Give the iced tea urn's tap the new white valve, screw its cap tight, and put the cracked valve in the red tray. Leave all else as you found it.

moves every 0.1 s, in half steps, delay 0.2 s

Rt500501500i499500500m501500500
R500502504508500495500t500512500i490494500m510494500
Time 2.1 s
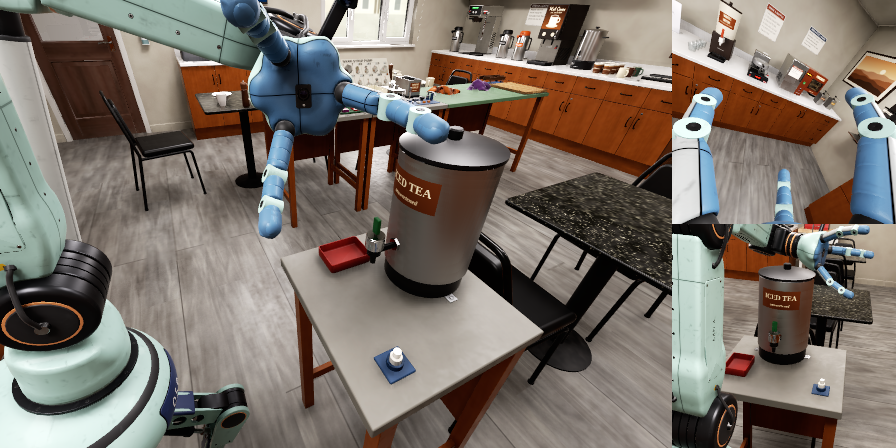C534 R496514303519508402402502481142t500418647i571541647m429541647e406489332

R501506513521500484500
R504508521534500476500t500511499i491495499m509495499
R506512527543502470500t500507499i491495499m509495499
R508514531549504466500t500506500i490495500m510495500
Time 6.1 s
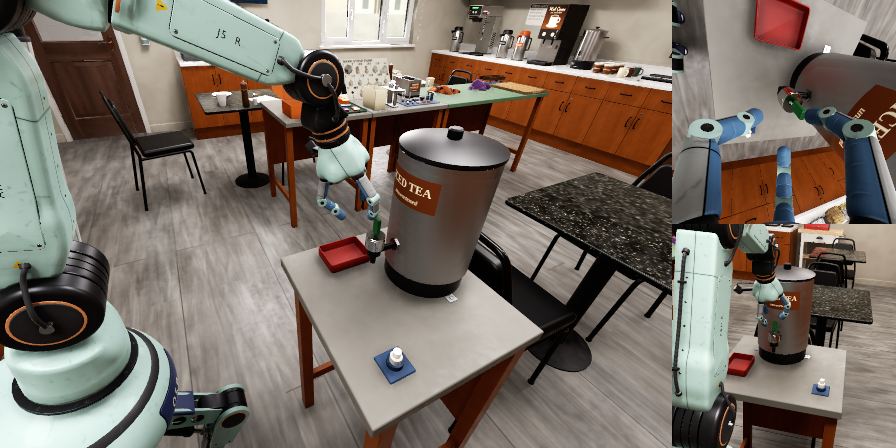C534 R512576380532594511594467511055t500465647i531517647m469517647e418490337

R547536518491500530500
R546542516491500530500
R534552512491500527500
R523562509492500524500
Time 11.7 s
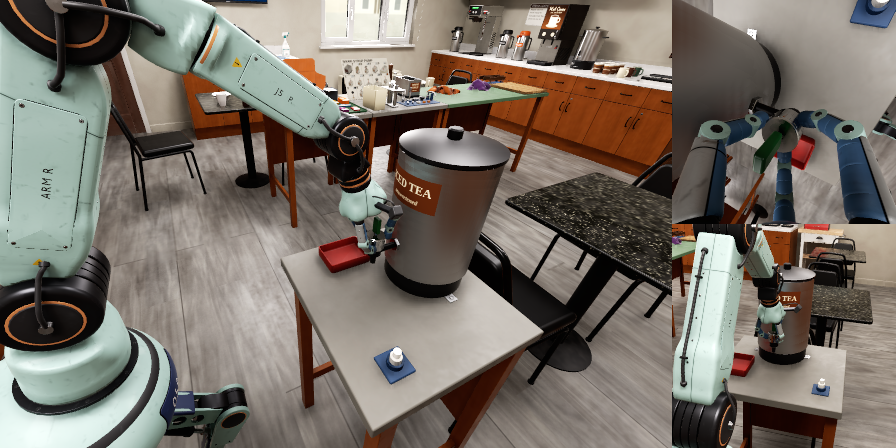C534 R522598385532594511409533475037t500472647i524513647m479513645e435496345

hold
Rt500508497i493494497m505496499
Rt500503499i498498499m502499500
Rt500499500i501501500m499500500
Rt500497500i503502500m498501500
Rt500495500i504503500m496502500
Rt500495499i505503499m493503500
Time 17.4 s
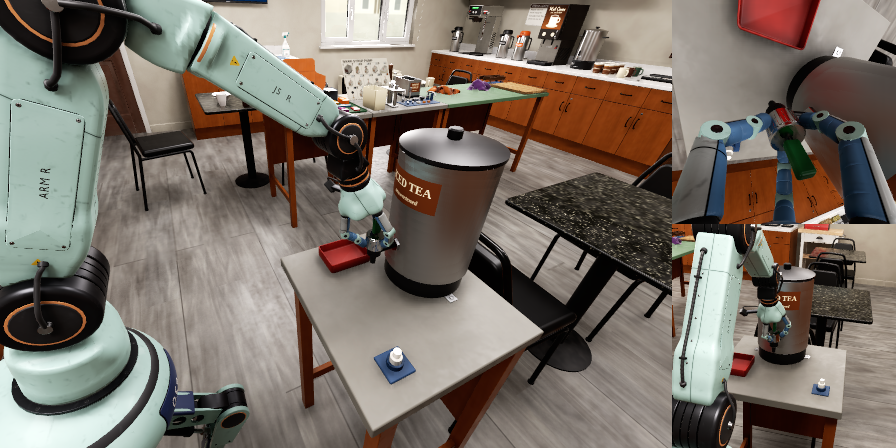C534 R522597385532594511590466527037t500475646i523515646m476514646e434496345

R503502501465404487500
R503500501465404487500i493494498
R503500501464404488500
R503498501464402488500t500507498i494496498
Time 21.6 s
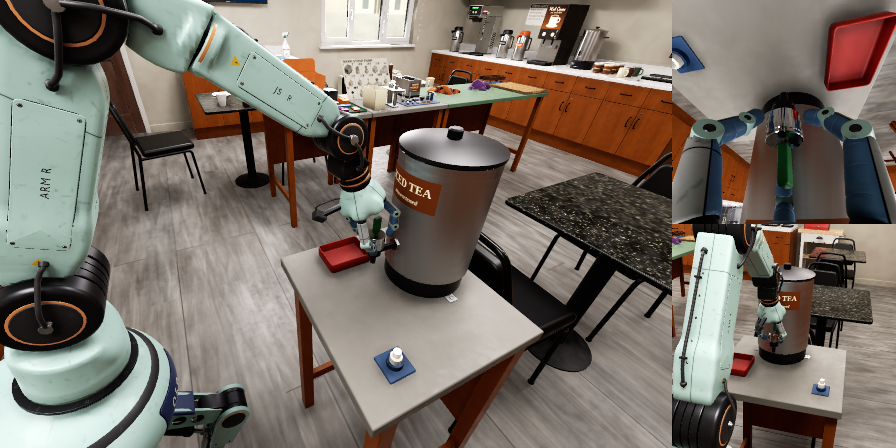C534 R522597385532594510532479592052t500466647i529517647m471517647e434496345

R500500500535596511500
R500500500535594511500
R500500500535596511500
R500500500534596512500
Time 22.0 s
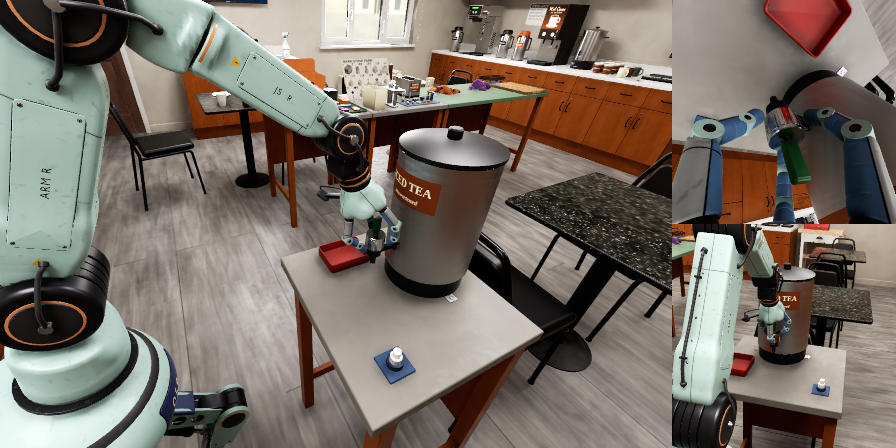C534 R522597385533594511585466540052t500466647i529517647m471517647e434496345

R500500500534594512500
R500500500535596511500
R500500500534596509500
R500500500534594509500
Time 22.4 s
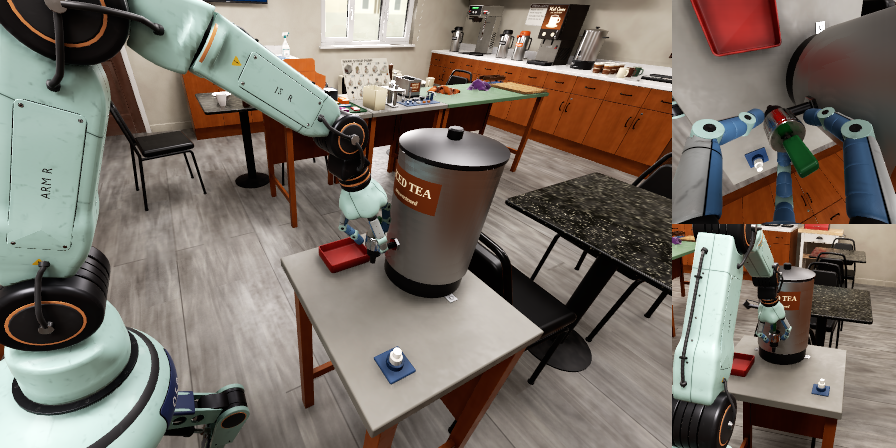C534 R522597385532594510590473465052t500466647i529517647m471517647e434496345

R500500500535594511500
R500500500527574509500
R500500500512538504500
R500500500503508501500
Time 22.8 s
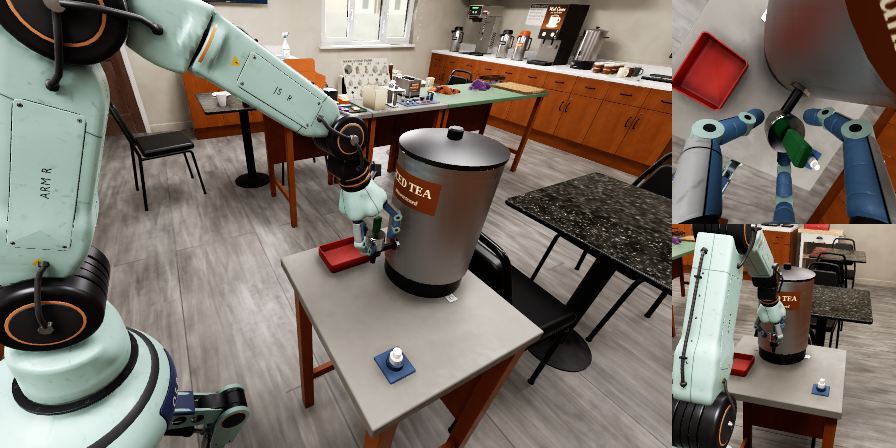C534 R522597385532594510541496409052t500466647i529517647m471517647e434496345

hold
hold
R500500500500500500500t500506500i495497500m505497500
hold
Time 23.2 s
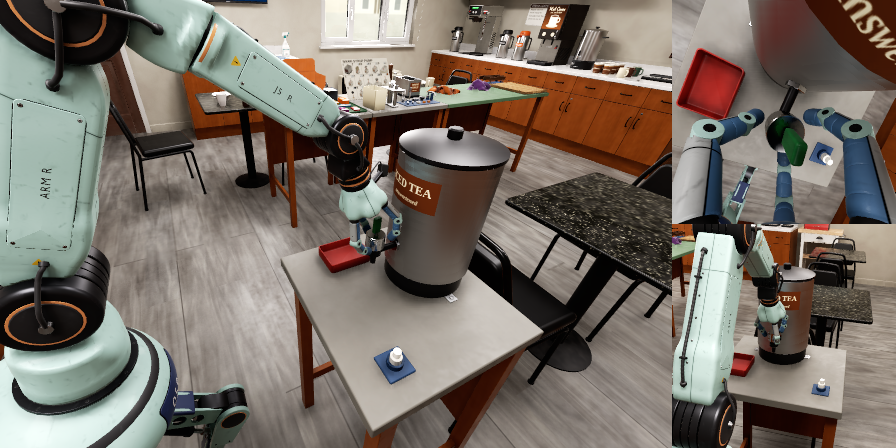C534 R522597385533594510538497407052t500466647i529517647m471517647e434496345

Rt500506500
Rt500506500i495497500m505497500
Rt500506500i495497500m505497500
Rt500503499i497499499m503498499
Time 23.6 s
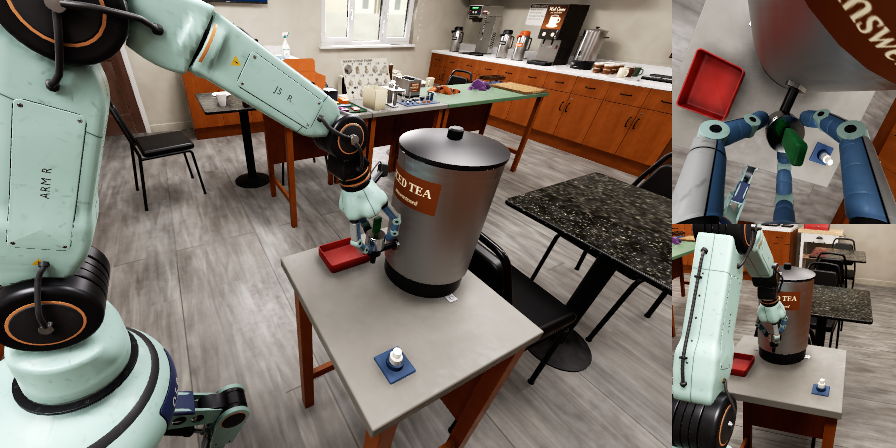C534 R522597385533594510537497407041t500472647i525514647m475515647e434496345

Rt500506497i493496497m507496497
Rt500509496i489494495m511493495
R500500500492478498500
R500498500479440492500t500508497i491494496m510494496
R500498500469414489500
R499498498466406488500
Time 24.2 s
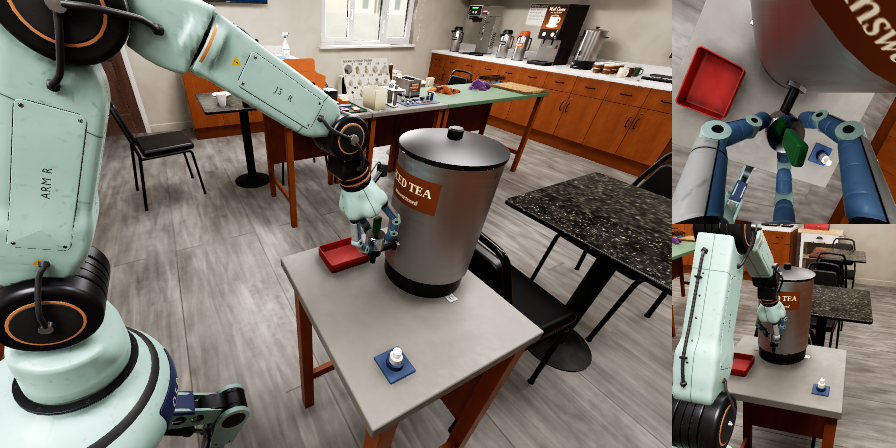C534 R522597385532594510543495410038t500474647i523514647m476514647e434496345

R499500498465404489500t500506498i493493496m509496496
R501500497464402488500t500506498i492492496m510496496
R502500499464402488500t500507498i491491495
R502500499464404488500
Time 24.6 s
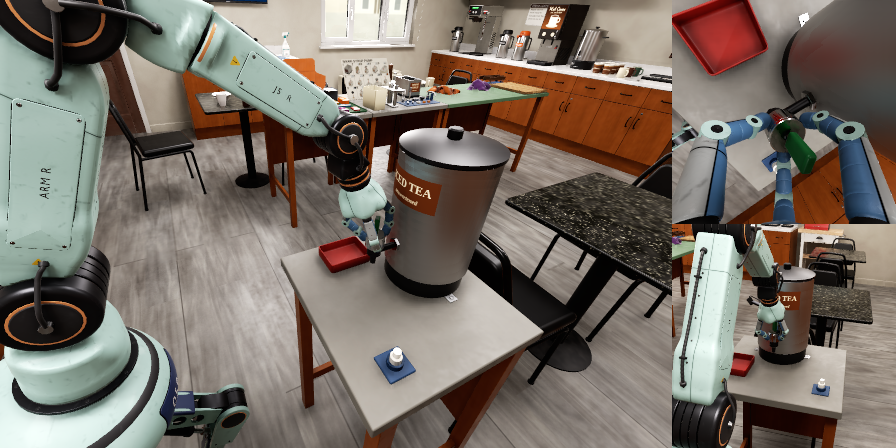C534 R522597385532594511591472469038t500474646i523515647m477513647e434496344

R503502501465404489500
R503502501464404488500
R503502501465404487500
R503502501466404488500i493493497m511495495
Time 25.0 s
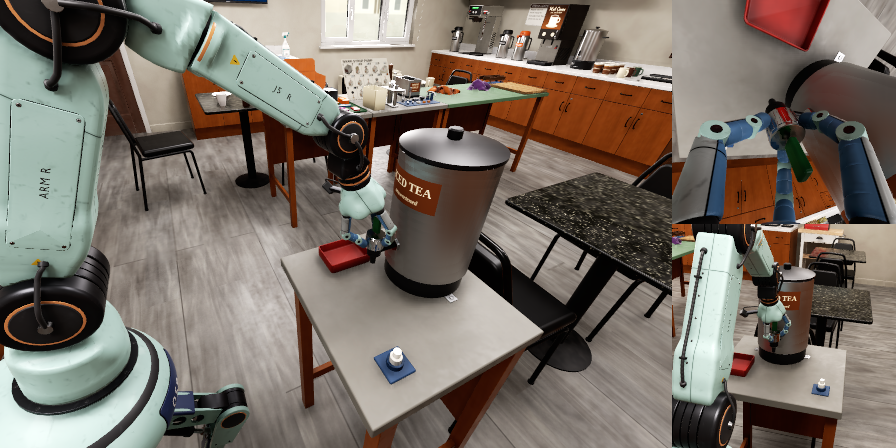C534 R522597385532594511587467536037t500474646i523514646m477514647e434496345

R502500499466404488500
R502500499465404487500
R500500500465404487500
R500498500465404487500t500506498i495495499m511497496
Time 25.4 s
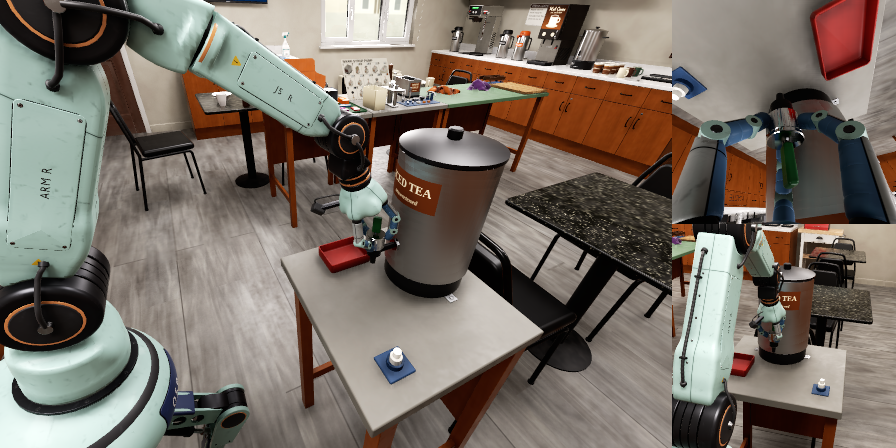C534 R522597385531594511537477590037t500474646i522513645m476513647e434496344

R500498500464404488500t500505498i497496500m510499496
R502500499464402488500
R500500500464402488500
R500500500465402487500i495496499
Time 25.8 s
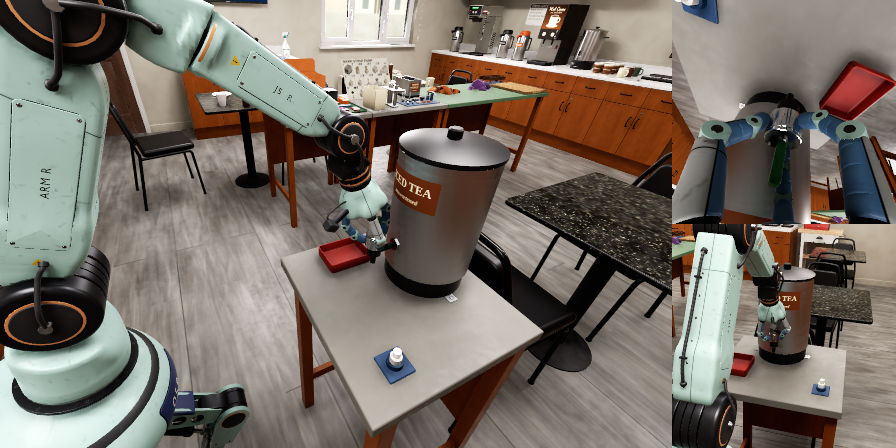C534 R522597385532594511458504591038t500474647i523513645m476513647e434496345

R500502500466404488500t500506498i493495498m509497497
R500500500465404487500i494496498m507498498
R502500499465404487500i495496499
R500500500464404488500m506497499
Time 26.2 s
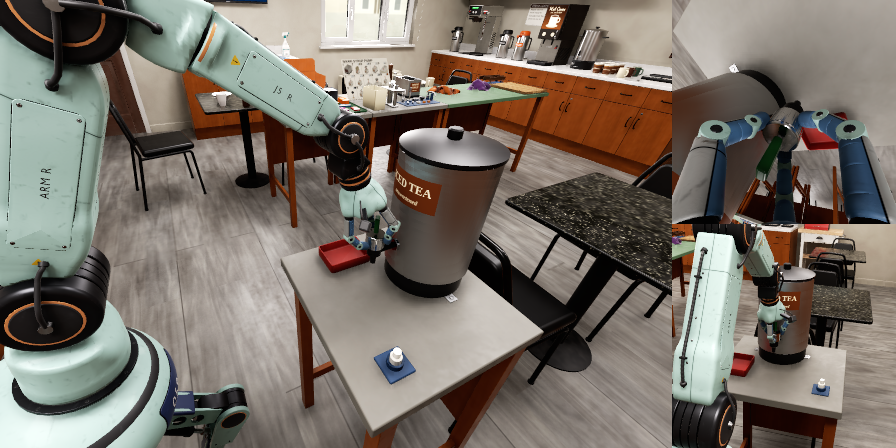C534 R522597385532594511410526536038t500473647i524513646m478514646e434496344

R500498500473428491500
R500498500487464494500
Rt500508497i494496497m506495498
R500500500m506494497
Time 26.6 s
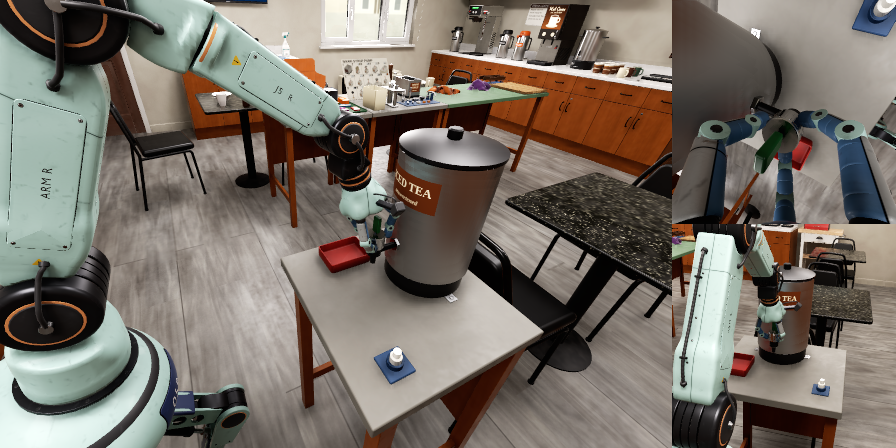C534 R522597385532594510409533476038t500472647i524513647m478515646e434496345

Rt500509497i493495497m507493497
Rt500505499i496498499m504497499
Rt500499500i500500501m500500501
Rt500498500i502501501m498501501
Rt500496500i504502500m496502500
Rt500495499i505503499m494503499
Ri504503499m494502500
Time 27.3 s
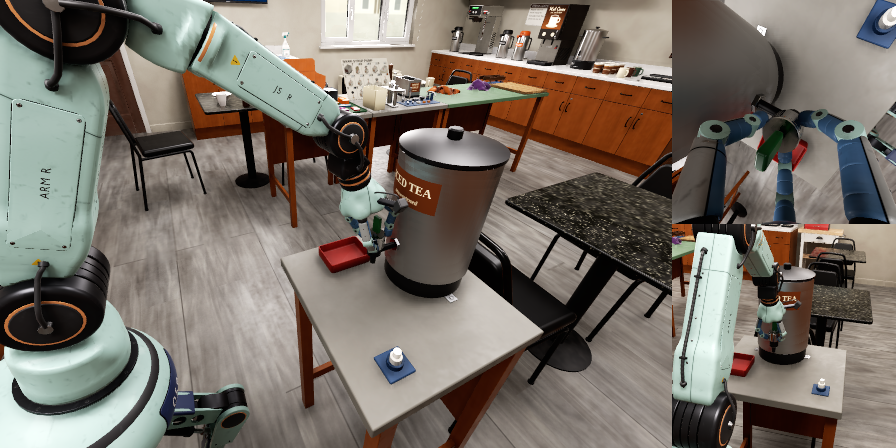C534 R522597385532594511410534472041t500471647i525513647m477515646e434496344

Rm497501501
hold
R500500500507522503500t500501500m500499500
R500500500521560508500t500501500
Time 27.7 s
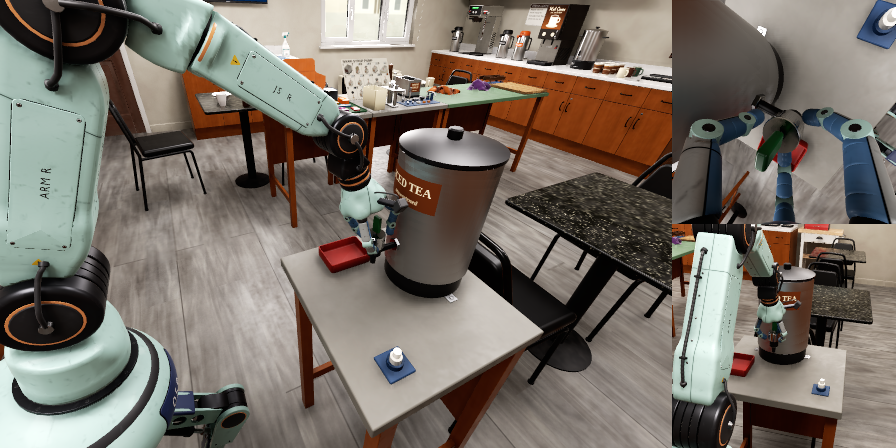C534 R522597385533594510410534472051t500466647i529516646m471518646e434496344

R500500500533586510500
R500500500535594511500
R500500500535596511500
R500500500535596511500
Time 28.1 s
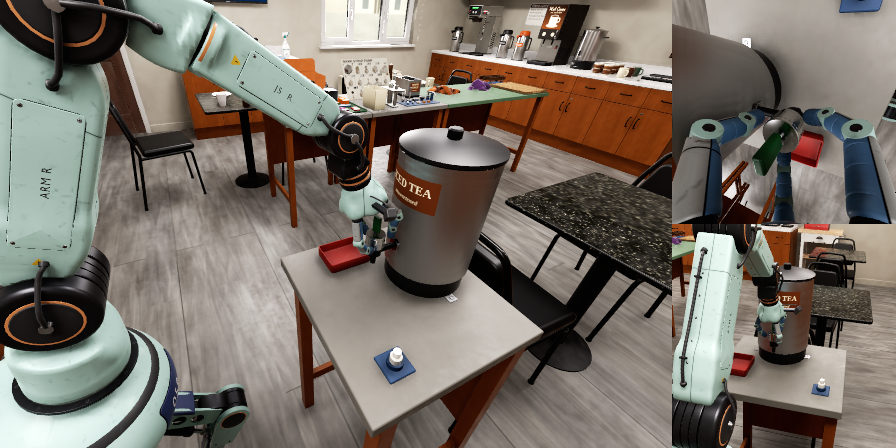C534 R522597385532594511407530521051t500467646i529516646m471517646e434496344

R500500500535596511500
R500500500534596512500
R500500500534596512500
R500500500535596511500
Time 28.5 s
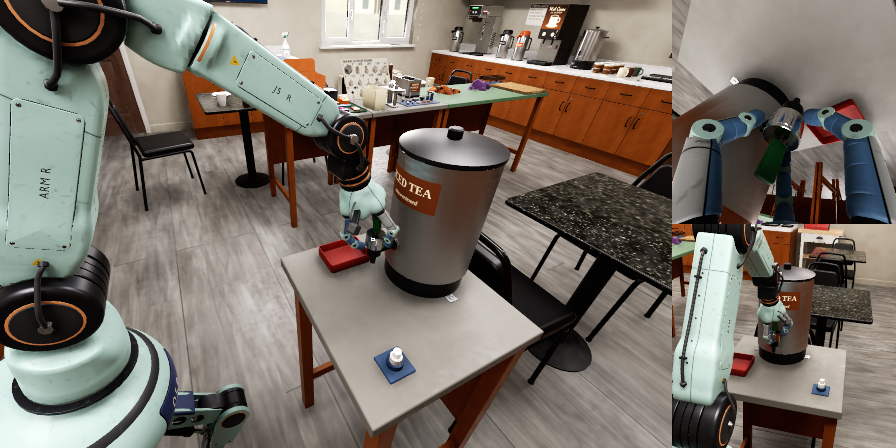C534 R522597385533594511438513577051t500467646i529516646m471517646e434496344

R500500500535596511500
R500500500535596511500
R500500500535596511500
R500500500535596511500
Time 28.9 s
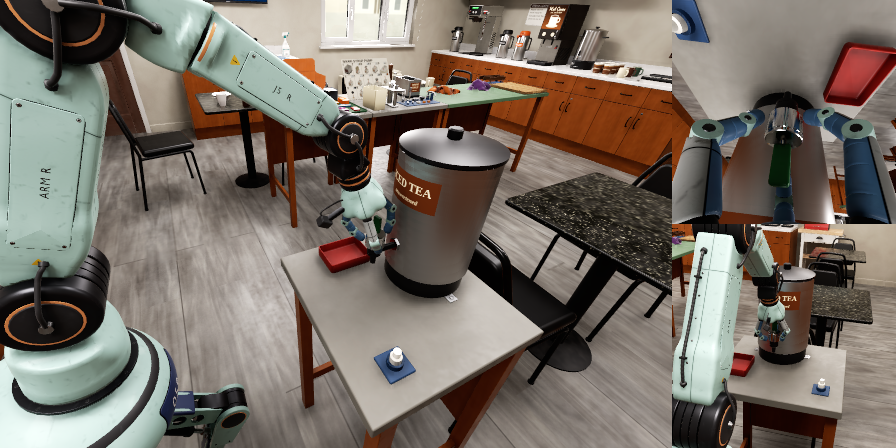C534 R522597385533594511505487599051t500467646i529516646m471517646e434496344

R500500500535596511500
R500500500535596511500
R500500500535596511500
R500500500535596511500
